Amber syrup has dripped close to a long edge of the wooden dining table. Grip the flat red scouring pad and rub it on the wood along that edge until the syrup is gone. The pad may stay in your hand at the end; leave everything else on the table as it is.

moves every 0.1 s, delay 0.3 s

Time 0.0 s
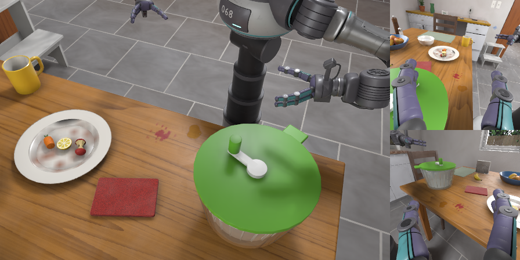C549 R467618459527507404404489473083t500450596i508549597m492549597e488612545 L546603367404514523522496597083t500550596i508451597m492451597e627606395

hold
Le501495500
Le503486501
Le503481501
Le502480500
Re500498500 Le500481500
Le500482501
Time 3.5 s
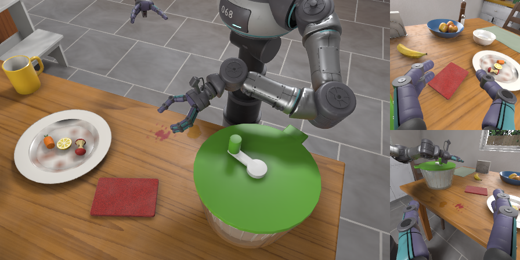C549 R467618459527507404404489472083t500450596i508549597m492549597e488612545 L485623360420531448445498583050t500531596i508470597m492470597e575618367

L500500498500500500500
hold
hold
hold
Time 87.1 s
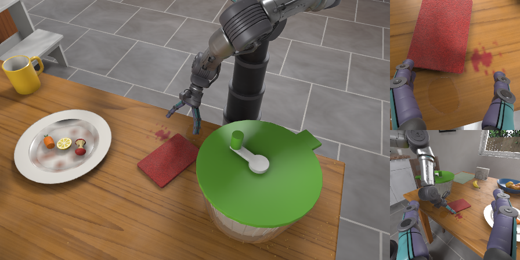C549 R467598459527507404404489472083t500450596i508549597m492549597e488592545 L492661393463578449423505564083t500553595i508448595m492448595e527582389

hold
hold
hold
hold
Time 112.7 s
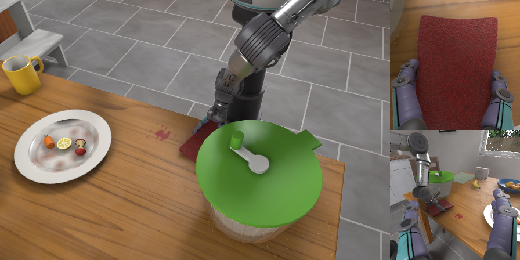C549 R467598459527507404404489472083t500450596i508549597m492549597e488592545 L511669386470582451418505558083t500549596i508453597m492449596e535586381

L495499501
L488499503
L478500506
L468500509
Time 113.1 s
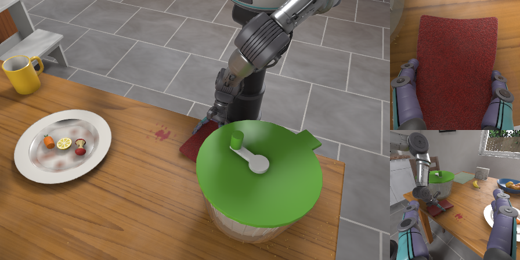C549 R468598459527507404404489472083t500450596i508549597m492549597e488592545 L511669386470582451418505558083t500549596i508453597m492449596e535586381

L460500512
L454500513
L452500513
L453499513
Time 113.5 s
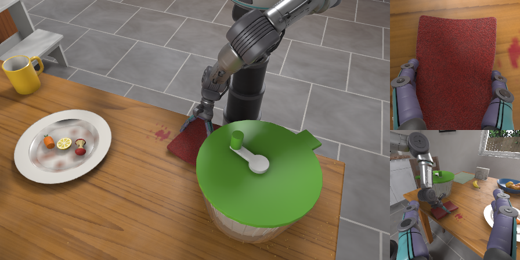C549 R468598459527507404404489472083t500450596i508549597m492549597e488592545 L500669388470582451418505557083t500549596i508453597m492449596e531587385

L457499512
L463500510
L473500507
L484499504
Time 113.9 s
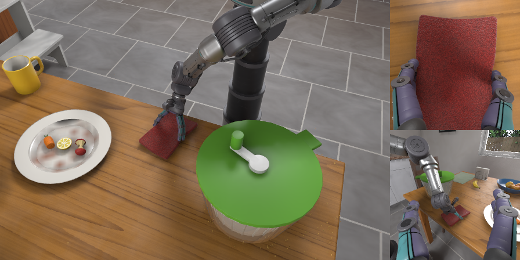C549 R467598459527507404404489472083t500450596i508549597m492549597e488592545 L480669394470582451418505558083t500549596i508453597m492449596e524591396

L493499501
hold
hold
hold
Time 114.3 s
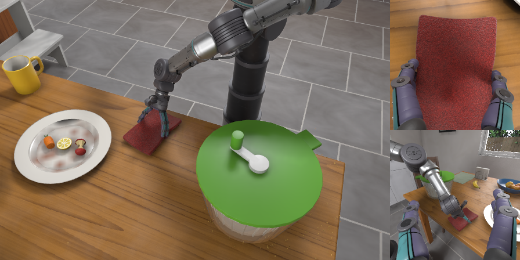C549 R467598459527507404404489472083t500450596i508549597m492549597e488592545 L470669397470582451418505558083t500549596i508453597m492449596e522597406

hold
hold
hold
L500500500
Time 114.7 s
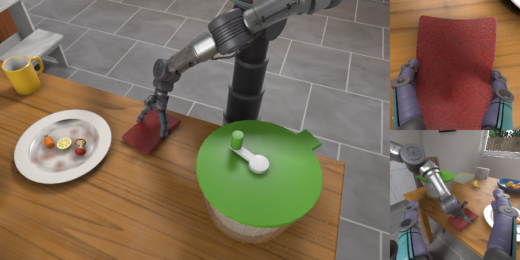C549 R467598459527507404404489472083t500450596i508549597m492549597e488592545 L470669397470582451418505558083t500549596i508453597m492449596e522597406

hold
hold
hold
hold
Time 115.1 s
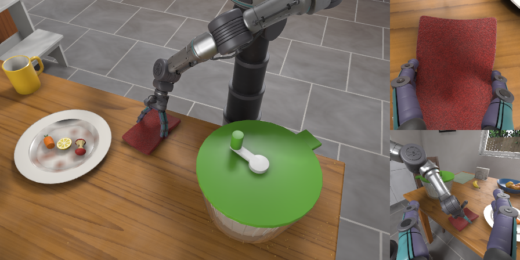C549 R467598459527507404404489472083t500450596i508549597m492549597e488592545 L469669397470582451418505558083t500549596i508453597m492449596e522597406

hold
hold
hold
hold
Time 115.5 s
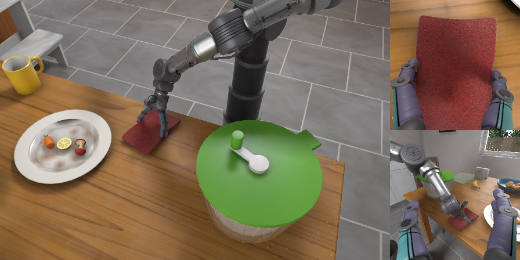C549 R467598459527507404404489472083t500450596i508549597m492549597e488592545 L469669397470582451418505558083t500549596i508453597m492449596e522597406

hold
hold
hold
hold
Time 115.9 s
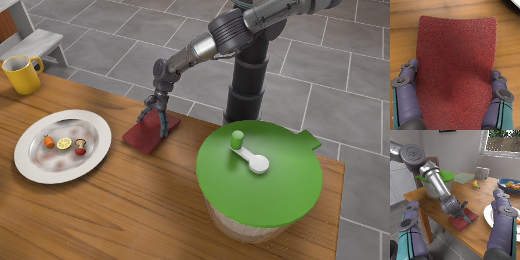C549 R467598459527507404404489472083t500450596i508549597m492549597e488592545 L469669397470582451418505558083t500549596i508453597m492449596e522597406

hold
hold
hold
hold
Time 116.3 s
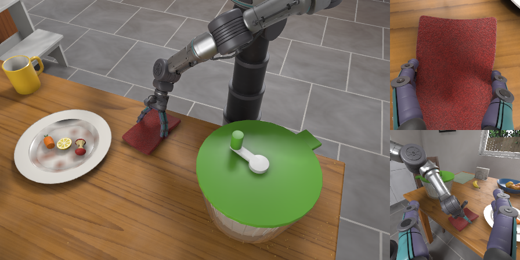C549 R467598459527507404404489472083t500450596i508549597m492549597e488592545 L469669397470582451418505558083t500549596i508453597m492449596e522597406

hold
hold
hold
hold
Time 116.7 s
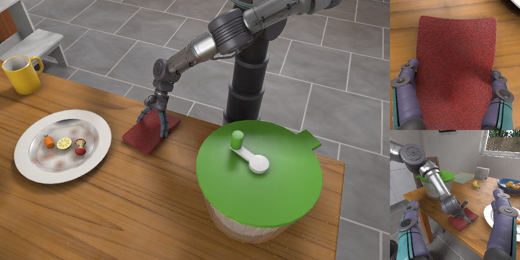C549 R467598459527507404404489472083t500450596i508549597m492549597e488592545 L469669397470582451418505558083t500549596i508453597m492449596e522597406

hold
hold
hold
hold
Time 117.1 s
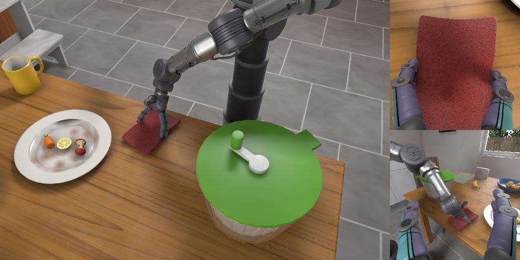C549 R467598459527507404404489472083t500450596i508549597m492549597e488592545 L469669397470582451418505558083t500549596i508453597m492449596e522597406

hold
hold
hold
hold
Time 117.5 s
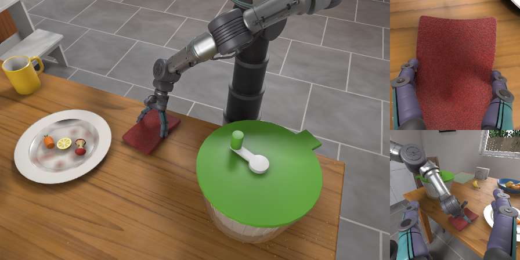C549 R467598459527507404404489472083t500450596i508549597m492549597e488592545 L469669397470582451418505558083t500549596i508453597m492449596e522597406

done
